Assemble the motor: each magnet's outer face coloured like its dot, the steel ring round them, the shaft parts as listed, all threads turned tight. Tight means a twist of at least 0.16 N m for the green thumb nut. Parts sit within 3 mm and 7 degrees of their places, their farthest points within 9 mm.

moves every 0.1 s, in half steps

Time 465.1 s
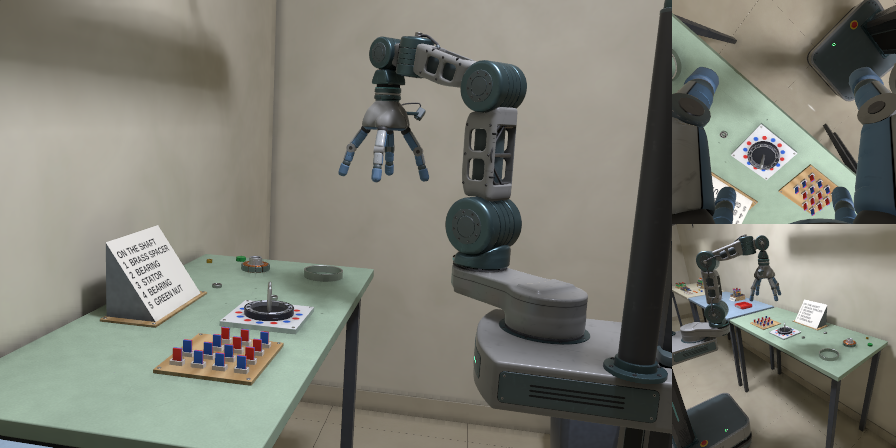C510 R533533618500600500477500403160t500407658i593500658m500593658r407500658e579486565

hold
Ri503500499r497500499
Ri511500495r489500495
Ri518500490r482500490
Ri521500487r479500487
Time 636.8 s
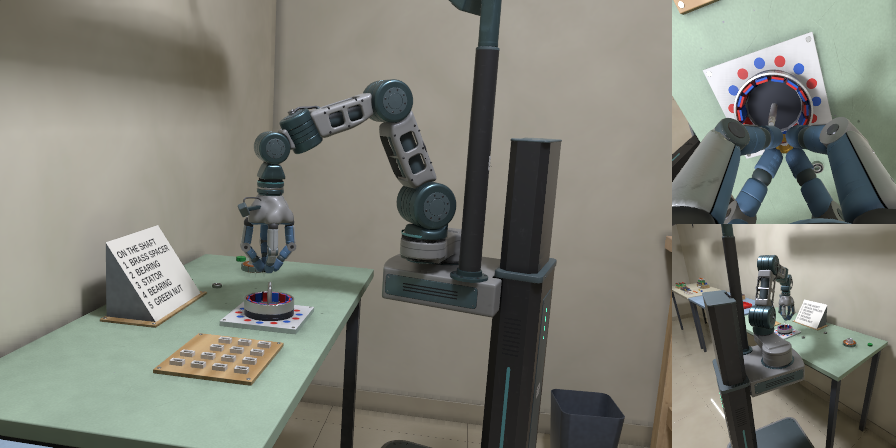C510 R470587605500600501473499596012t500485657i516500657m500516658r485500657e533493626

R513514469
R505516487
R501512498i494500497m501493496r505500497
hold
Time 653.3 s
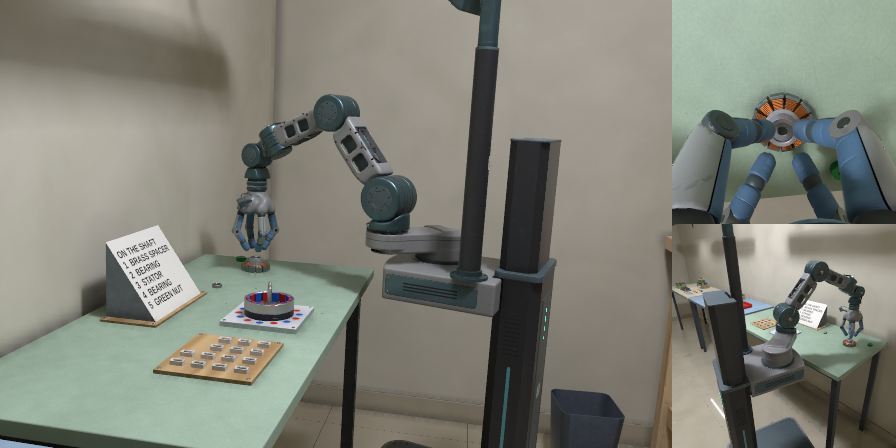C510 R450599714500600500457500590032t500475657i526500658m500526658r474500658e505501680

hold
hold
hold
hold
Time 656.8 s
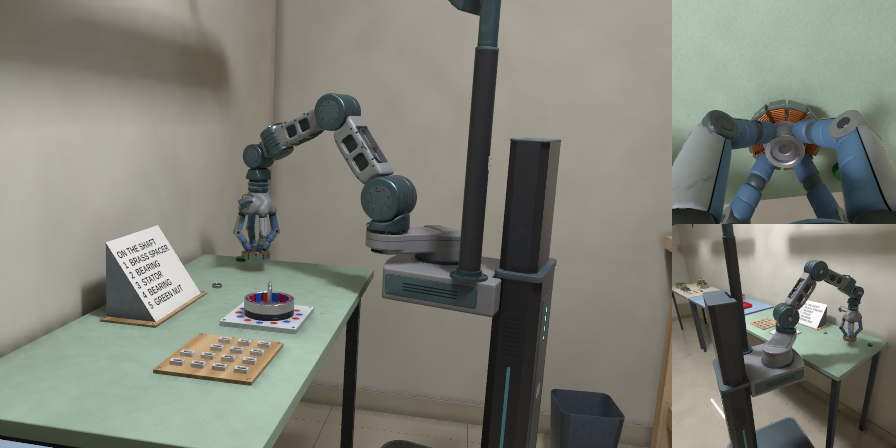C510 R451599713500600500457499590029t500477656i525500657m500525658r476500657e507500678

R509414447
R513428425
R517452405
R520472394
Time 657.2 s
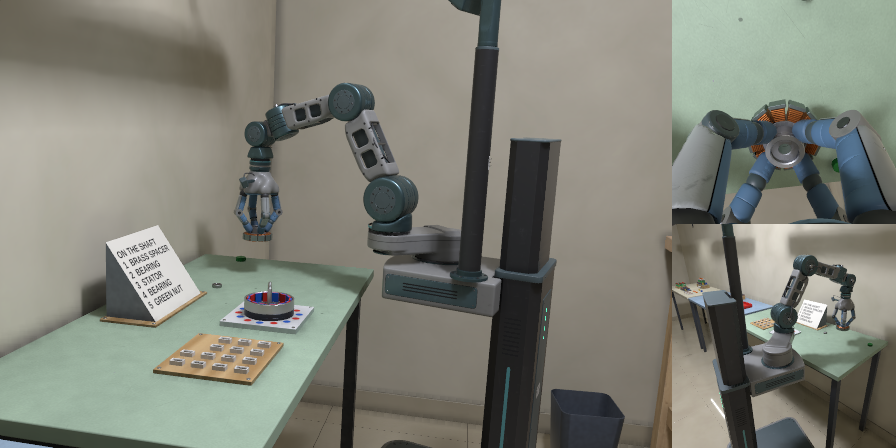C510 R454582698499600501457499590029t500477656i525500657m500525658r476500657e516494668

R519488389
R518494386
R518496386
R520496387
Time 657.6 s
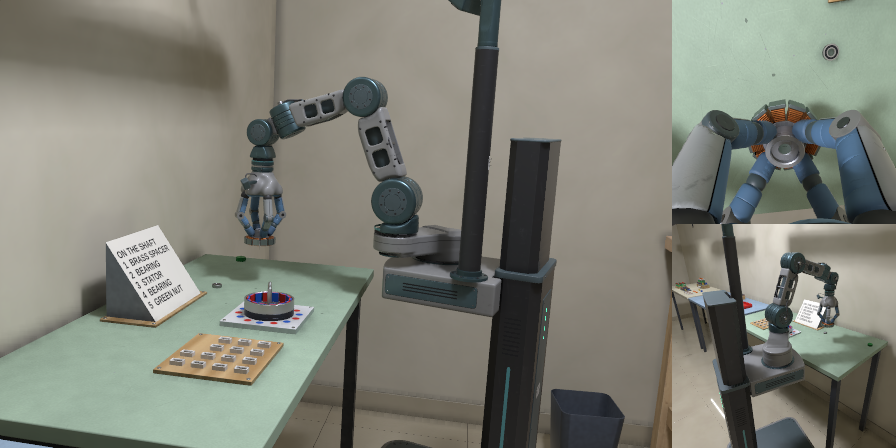C510 R458581678499600501457499590029t500477656i525500657m500525658r476500657e524491655

R519496389e531498446
R519496389
R520498387
R520496387
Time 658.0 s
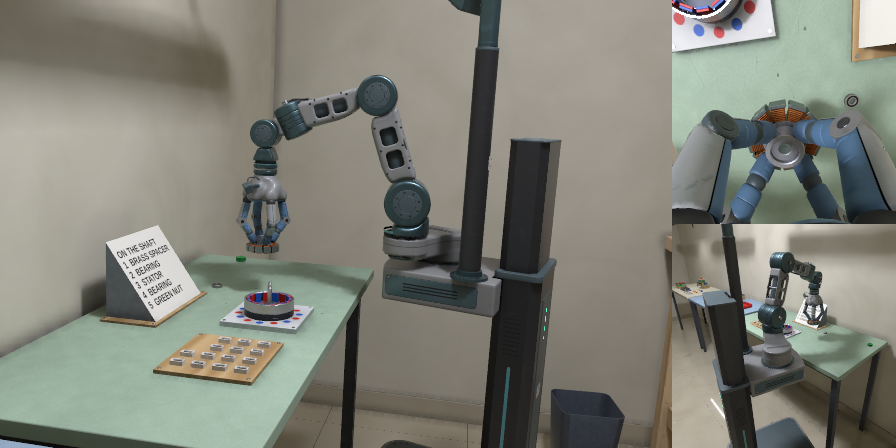C510 R462581654500600501457499590029t500477656i525500657m500525658r476500657e530490644

R519496389
R520496387
R519496389
R519498389
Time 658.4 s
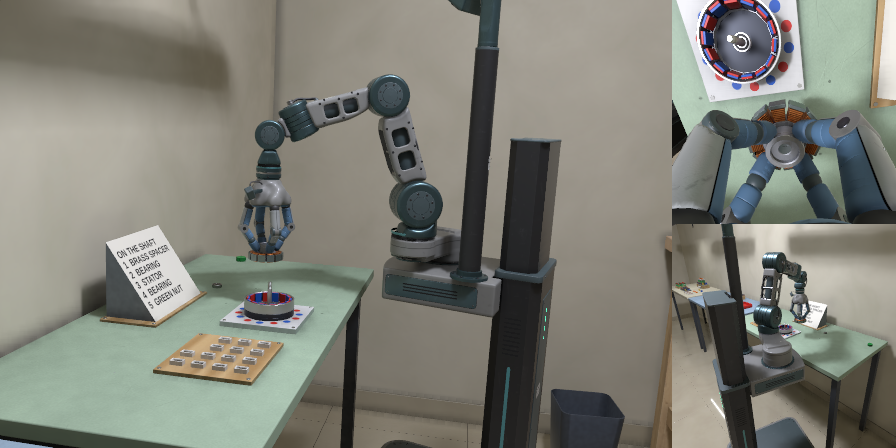C510 R467581628500600501457499590029t500477656i525500657m500525658r476500657e534490636

R519500389
R519500395
R516504414
R511508435
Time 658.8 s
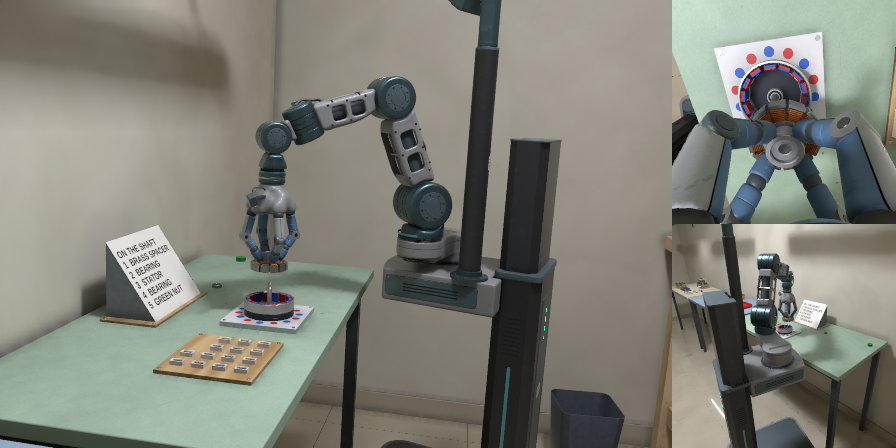C510 R471582606500600501457499590029t500477656i525500657m500525658r476500657e535492628

R506512464t500516492i472501484m499469482r529501484
R502512486i472501484m499469482r529501484
R501508498i472501484m499469482r529501484
Ri472501484m499469482r529501484
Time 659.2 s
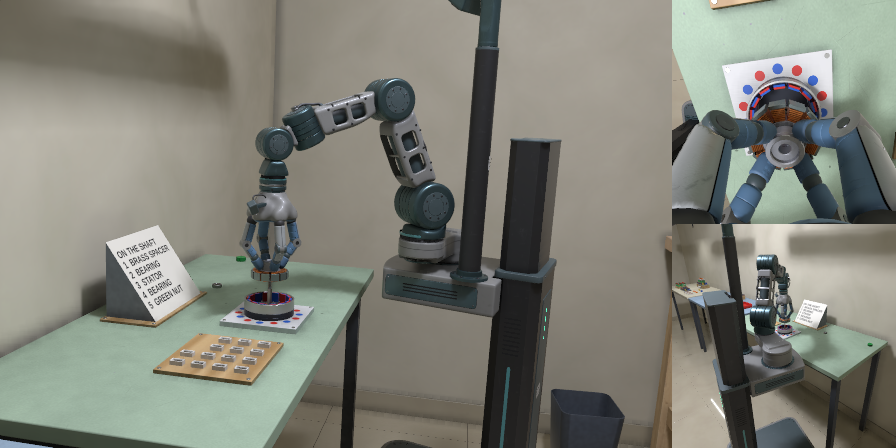C510 R472585601500600501457499590029t500477656i525500657m500525658r476500657e534493626

Ri472501484m499469482r529501484
Ri472501484m499469482r529501484
Ri472501484m499469482r529501484
Ri472501484m499469482r529501484
Ri472502484m499469482r529502484
R502502501i472502484m499469482r529502484
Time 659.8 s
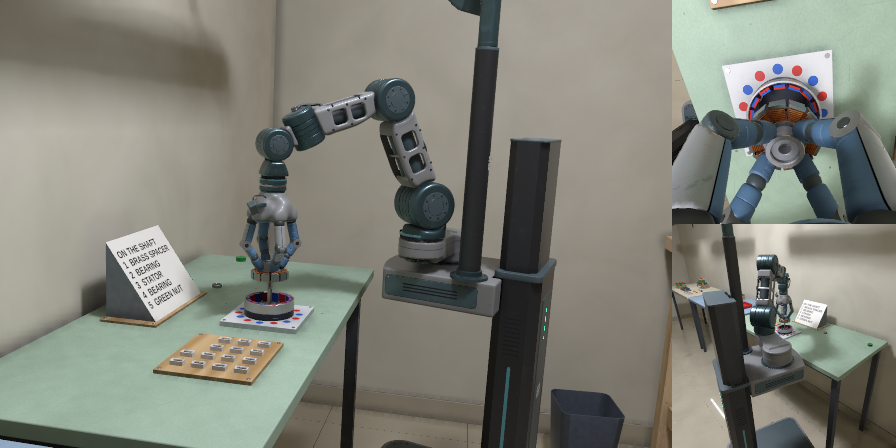C510 R472585601500600500457499590029t500477656i525500657m500525658r476500657e534493626

R502510501i472502484m499469482r529502484
R500514500i472502484m499469482r529502484
R499514502i472502484m499469482r529502484
R501518503i472502484m499469482r529502484
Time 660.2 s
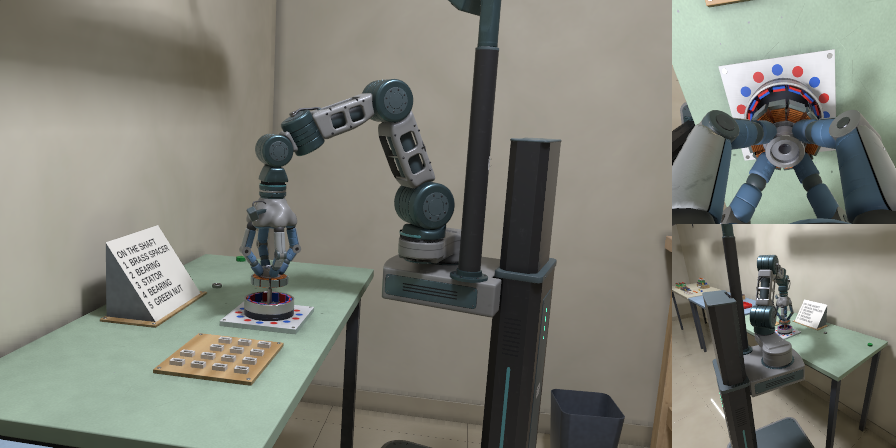C510 R472589601500600500457499590029t500477656i525500657m500525658r476500657e533493625

R502524501i472502484m499469482r529502484
R500528500i472502484m499469482r529502484
R500530500i472502484m499469482r529502484
R502530501i472502484m499469482r529502484
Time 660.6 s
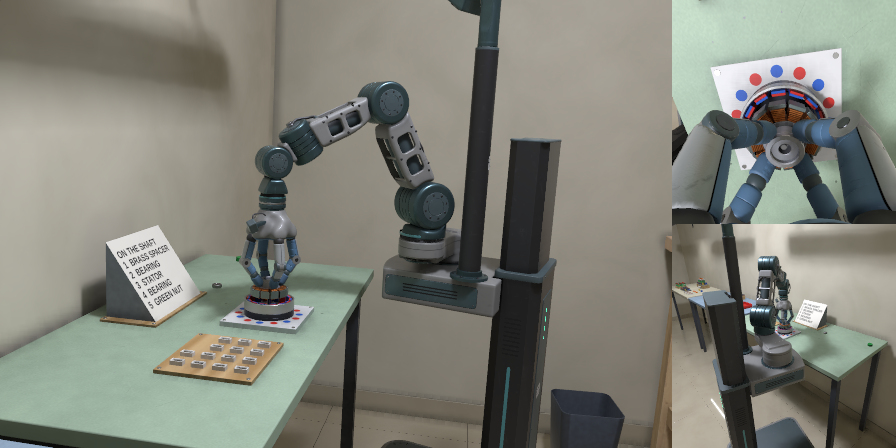C510 R472595601500600500457499590029t500477656i525500657m500525658r476500657e531495625

R502528501i472502484m499469482r529502484e493510491
R502520501t500516493i472502484m499469482r529502484
R502514501i472502484m499469482r529502484
R500512500i472502484m499469482r529502484
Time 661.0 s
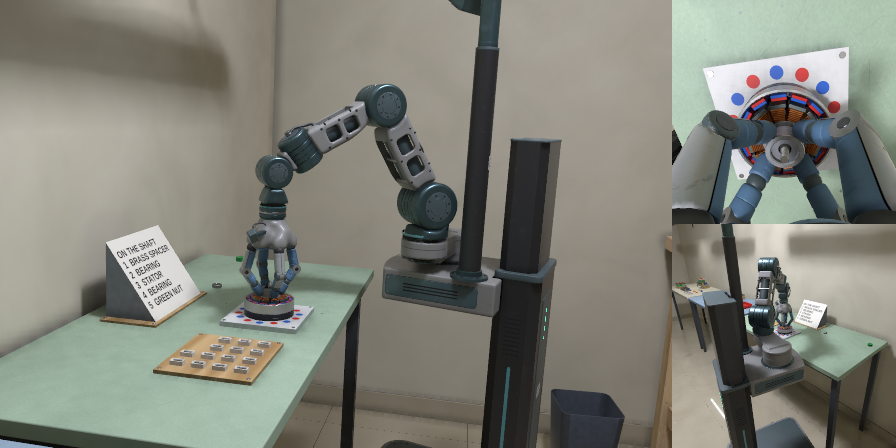C510 R472600601500600500457500590029t500477656i525500657m500525657r476500657e530496623

R500512500i472502484m499469482r529502484
R500510500t500516492i472502484m499469482r529502484
Ri472502484m499469482r529502484
Ri472502484m499469482r529502484
Ri472502484m499469482r529502484
Ri472502484m499469482r529502484
R502506501t500508496i485501493m499484492r515501493
R502504501t500500501i501500500m500501500r501500500
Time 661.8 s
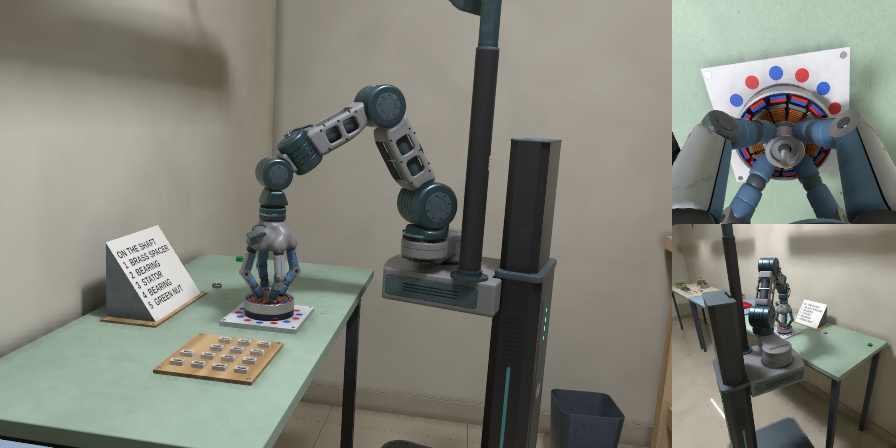C510 R472601601499600500457499590030t500476656i525500657m500525657r476500657e529497623

R500502500t500498500i502500500m500502500r498500500
Rt500496500i504500500m500504500r496500500
R500496500t500492500i508500500m500508500r491500500
R502486501t500491500i509500500m500509500r490500500
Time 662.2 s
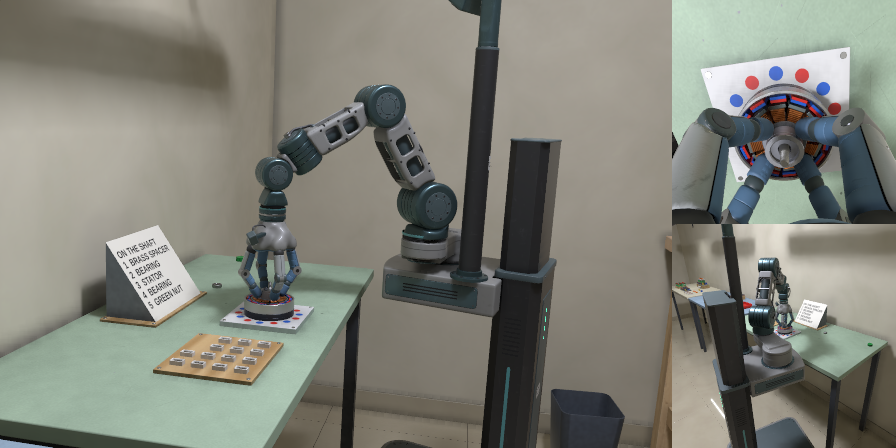C510 R472600601500600500457499590040t500471657i530500657m500530657r471500657e529496623

R502474501t500495500i505500500m500506500r493500500
R500464500m500502500r498500500
R500462500
R500470500m500499500
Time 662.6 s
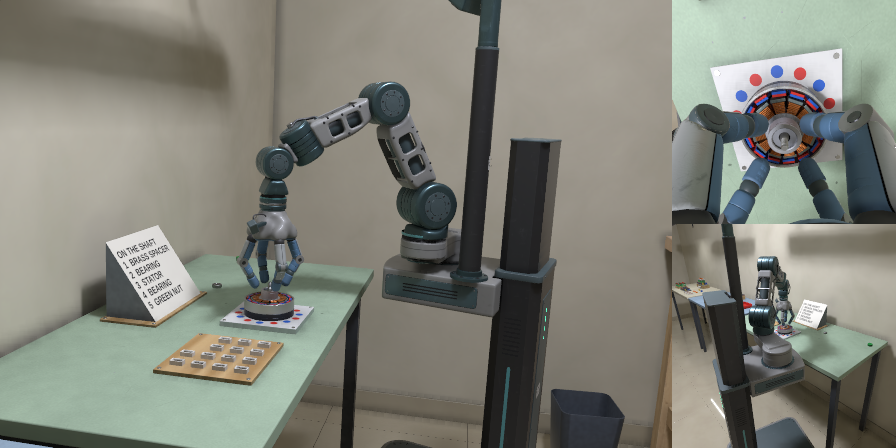C510 R472594601499600500457499590050t500466657i535500657m500535658r465500657e532495624

R499482502
R499492502
hold
hold
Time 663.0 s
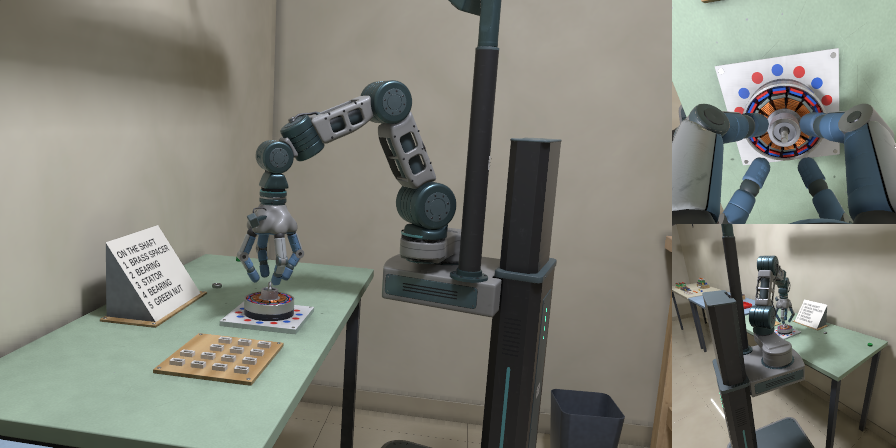C510 R472591601500600500457499590050t500466657i535500657m500534657r466500657e533494625

hold
R499492502t500503500i496500500m500495500r505500500
R497484507
R486482523t500503500i496500500m500495500r505500500
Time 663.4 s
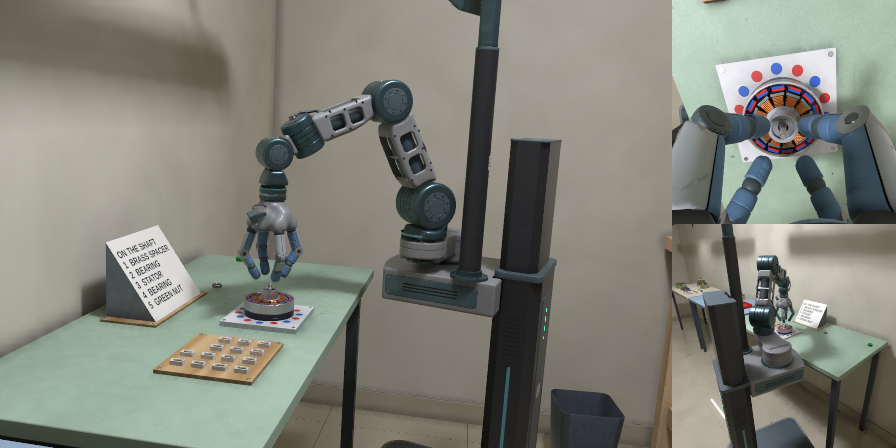C510 R472589602499600500457499590043t500468657i532500657m500530657r470500657e533494625

R475486540500498500500t500503500i496500500m500497500r503500500
R460492561t500501500i498500499m500497499r503500499
R449494576500498500500t500507498i488500496m500487495r512500495
R444496585500496500500t500502500i496500499m500495499r505500499
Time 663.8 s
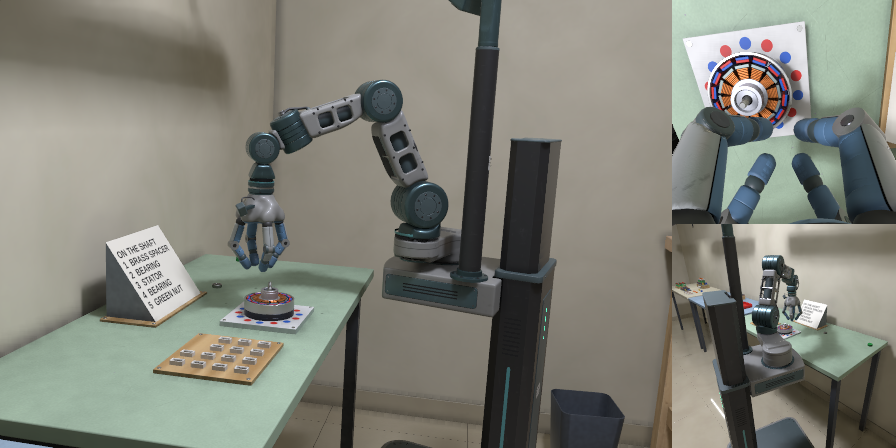C510 R463588615499600500455500589030t500473656i524500655m500522655r477500655e528494630

R442498589500496500500t500508497i488500495m500488495r512500495
R441500591500496500500t500499500i501500501m500502501r498500501
R441500591t500497502i506500503m500508503r493500503
R441500591500496500500
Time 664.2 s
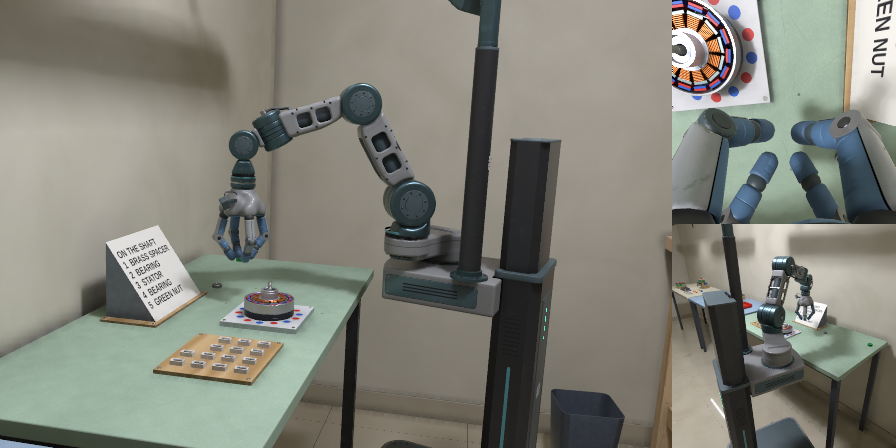C510 R450587634500600500453500588032t500473657i525500656m500524656r476500656e518496639

R444502589e452520539
R442506589502496501500
R443512587
R447528582499496502500r499500500
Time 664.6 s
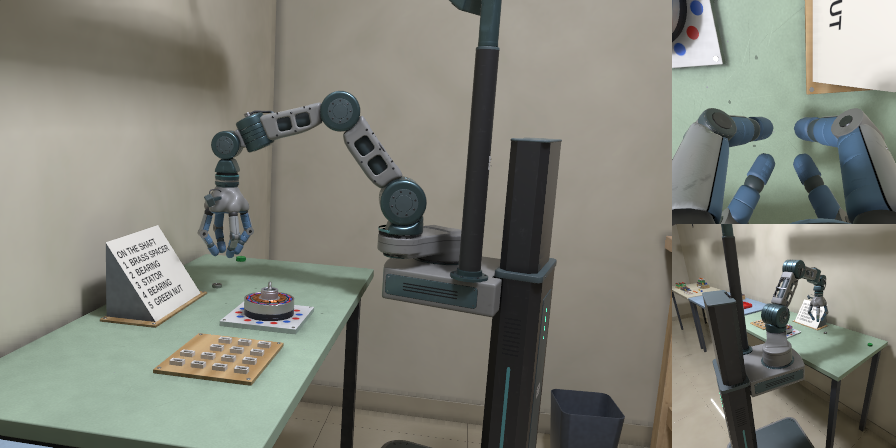C510 R438589652500600501451500587037t500472658i528500657m500528657r473500657e507500647

R453544572
R466558551
R478564532502498501500
R491554516
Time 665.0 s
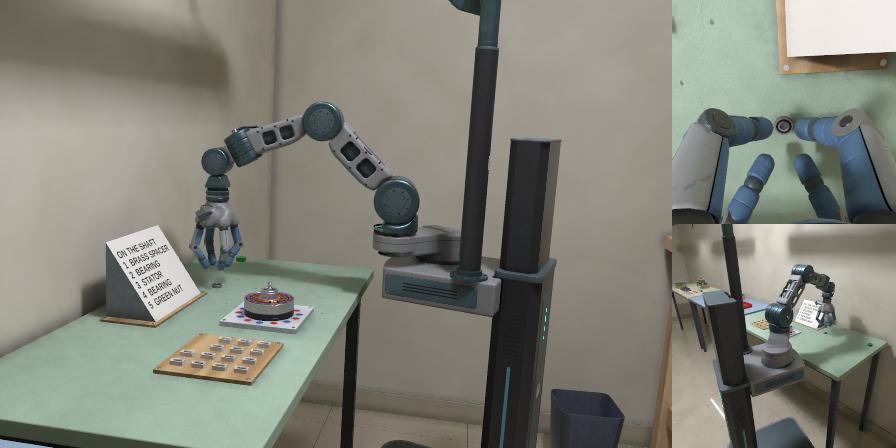C510 R431601662500600500449500586037t500472658i528500657m500528658r472500657e498507655

R498536506
R500518500
hold
hold
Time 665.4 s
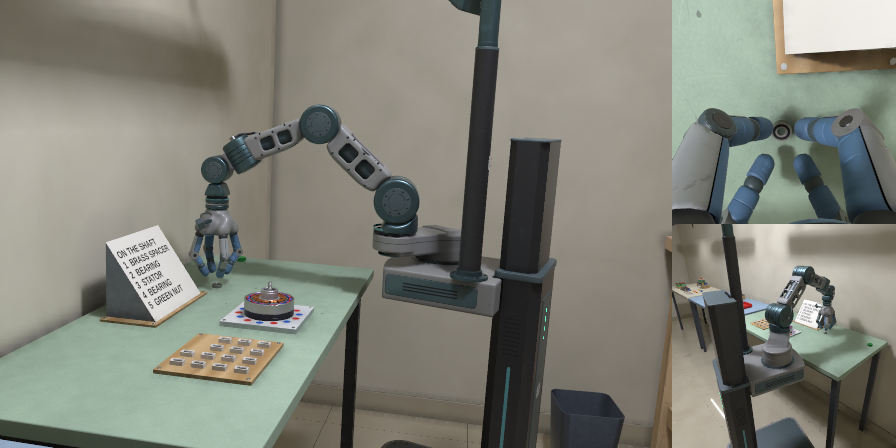C510 R431605662500600501449499586037t500472658i528500657m500528658r472500657e496509655

hold
R502512501
R504526500
R504530500
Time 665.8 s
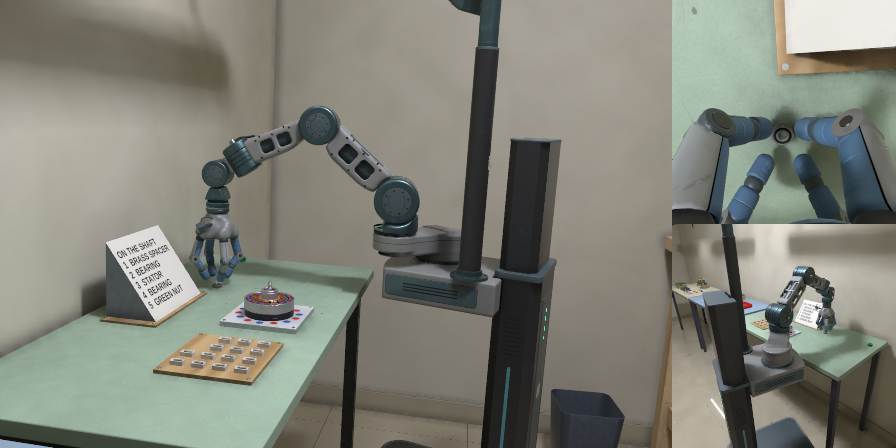C510 R431608662500600501449499586037t500472658i528500657m500528658r472500657e495509655

R503524499
R502520501
R502516501
R500508500
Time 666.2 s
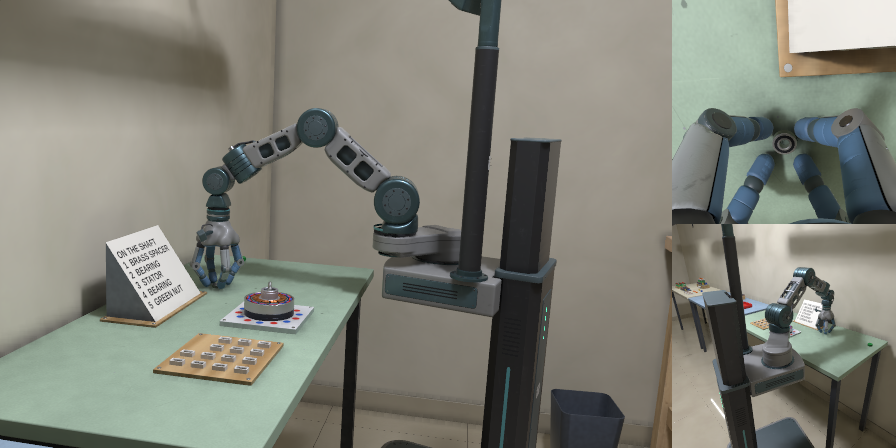C510 R432612662500600501449499586037t500472658i528500657m500528658r472500657e494511655

hold
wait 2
Rt500505500i495500500m500495500r505500500
hold
Rt500506500i495500500m500495500r505500500
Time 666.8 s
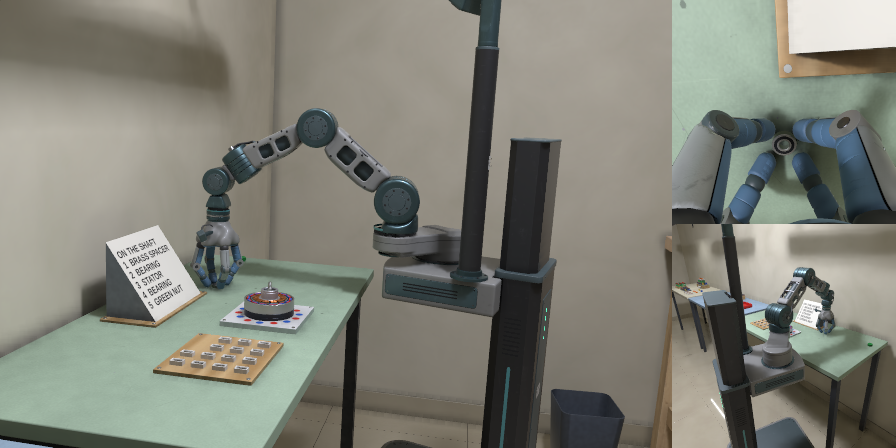C510 R432612662500600501449499586032t500474658i526500657m500526658r474500657e494511655

Rt500506500i495500500m500495500r505500500
Rt500506500i495500500m500495500r505500500
Rt500506500i495500500m500495500r505500500
Rt500506500i495500500m500497500r505500500
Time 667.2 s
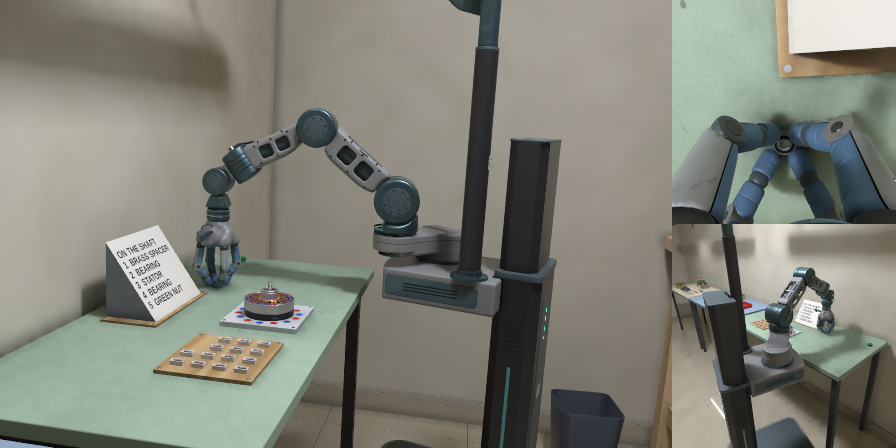C510 R432612662500600501449499586019t500482658i519500658m500520658r480500658e494511655

Rt500500499i495500500m500500499r499500500
R499502502t500504498i495500498m500493497r505500498
Rt500506497i493500496m500489495r509500496
Ri494500496m500491496
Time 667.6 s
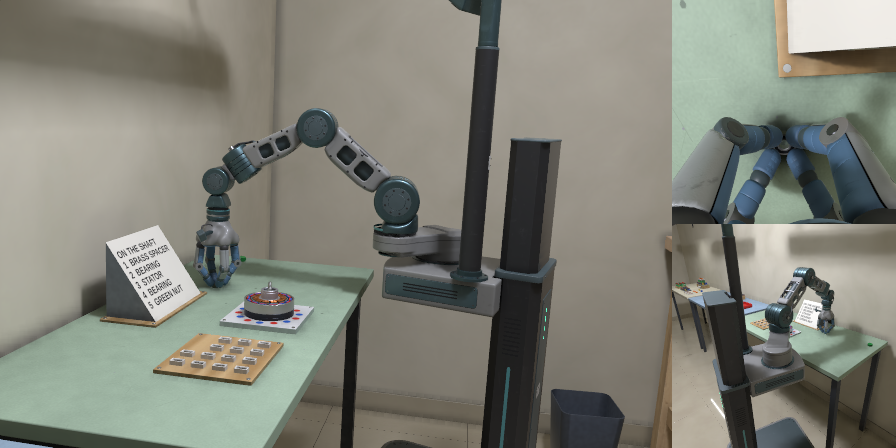C510 R432612662500600501449499586015t500484657i516500657m500518657r482500657e494511655

Ri494500497
Rt500503499i496500498m500494498r505500498
Rt500504498i494500497m500493497r506500497
R500500500i493500496m500492496r507500496
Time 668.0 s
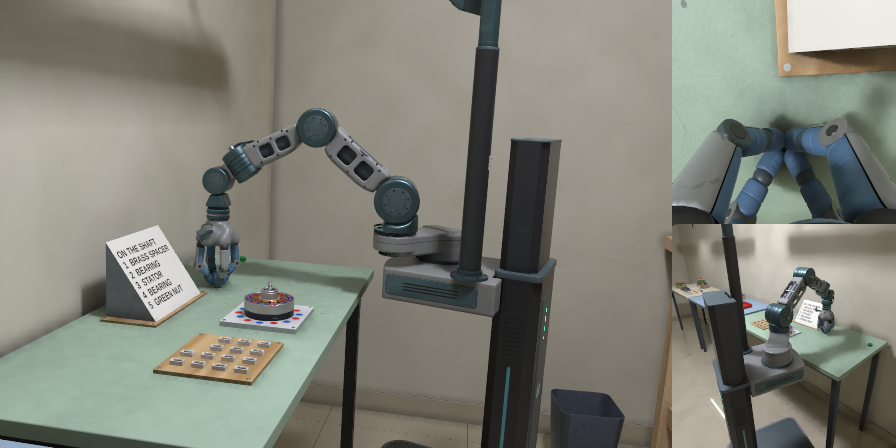C510 R432612662500600501449499586007t500488656i513500655m500514656r487500656e494511655

R500496500t500505498i492500496m500491496r508500496
R500488500t500506497i491500495m500490495r509500495
R500482500i490500494m500489494r510500494
R501472498t500507496i489500494m500488494r511500494
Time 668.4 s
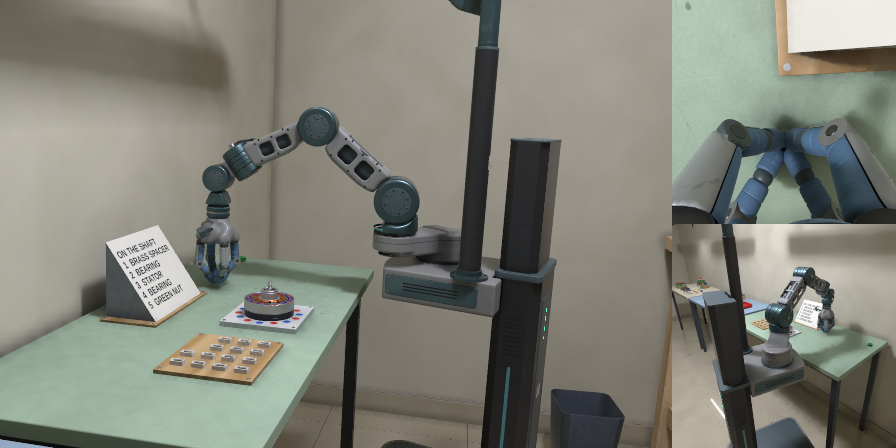C510 R432610662500600501449499586006t500488656i512500655m500513655r487500655e495510655

R501460498t500508495i488500493m500487493r512500493
R505440493t500509495i487500492m500486492r513500492
R511422483e532474485
R523416466e543470474
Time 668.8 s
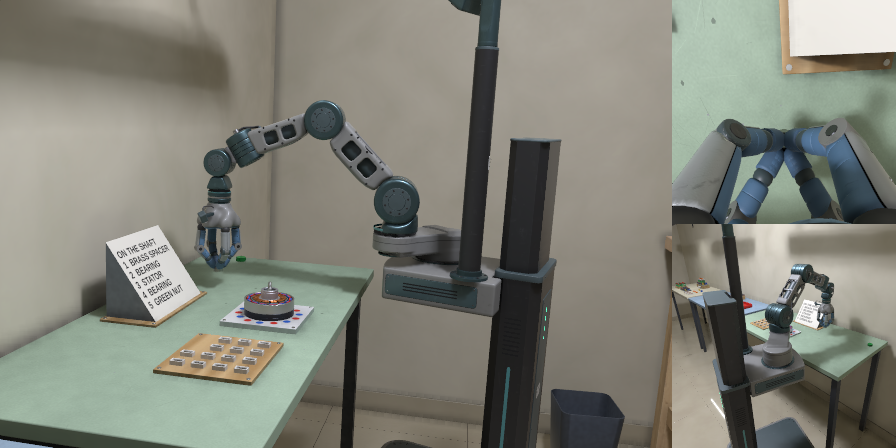C510 R432600662499600501449499586006t500488656i512500655m500513656r487500655e500505654

R534422449
R543442433
R550464421
R558484411
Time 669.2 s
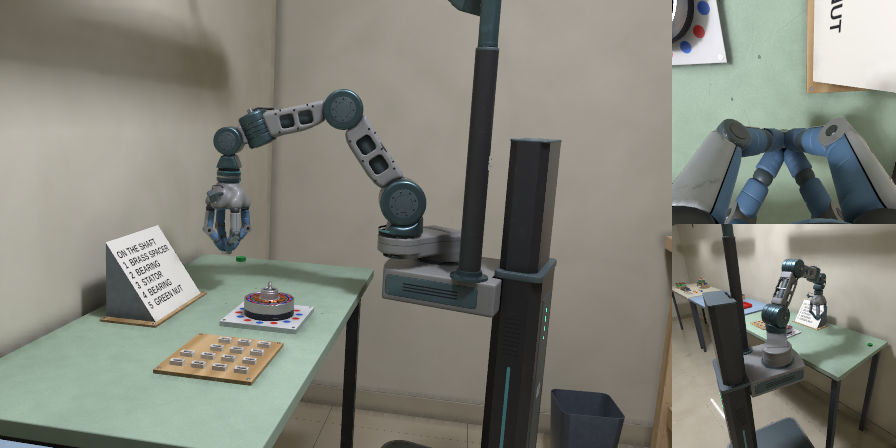C510 R441585648499600501449499586006t500488656i512500655m500513656r487500655e511498646

R559494409
R559498409
R557500409
R559500409
